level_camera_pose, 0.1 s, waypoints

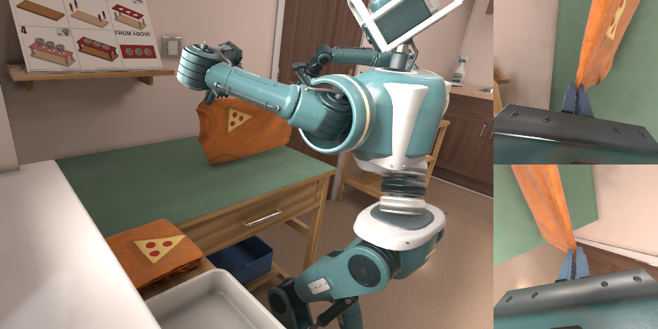R 225 247 1402, -36 81 47, -50 -59 64, 5. L -121 248 1133, -37 81 46, 49 59 -64, 4. Base. Camera 516, 3 39 92, 100 -7 0
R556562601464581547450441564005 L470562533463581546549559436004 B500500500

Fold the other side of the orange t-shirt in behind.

R561569595462579548451439562005 L474569528462579548548561437000
